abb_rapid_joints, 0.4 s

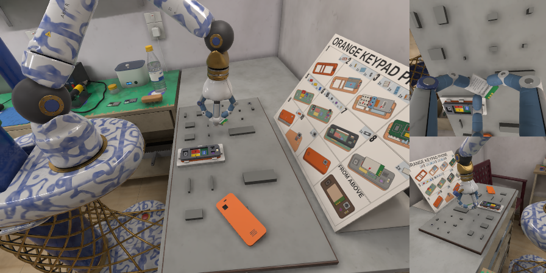R joints -40 40 -48 107 37 57 19, 479 35 65, -11 3 -99, 69 -72 -10, 35, tips 0 -24 132, 24 12 133, -23 12 133. Torso joints 456. Base. Camera 373 -513 453, 8 77 -63, 97 -21 -12
MoveAbsJ [-39.6,39.9,-47.8,107.3,36.8,56.7,19.5], vmax, fine, tool0;
g_MoveTo 35.1;
Set_thumb [0.0,-24.3,131.5];
Set_index [23.9,12.1,132.7];
Set_middle [-22.5,12.1,132.8];
Set_torso [456.1];
Set_base [0.0,0.0,0.0];

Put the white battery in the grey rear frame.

MoveAbsJ [-31.7,28.8,-43.6,124.7,31.6,40.4,-13.6], vmax, fine, tool0;
g_MoveTo 20.3;
Set_thumb [0.0,-23.0,131.6];
Set_index [18.6,11.0,130.2];
Set_middle [-16.7,10.9,130.0];
Set_base [0.1,-0.1,0.0];
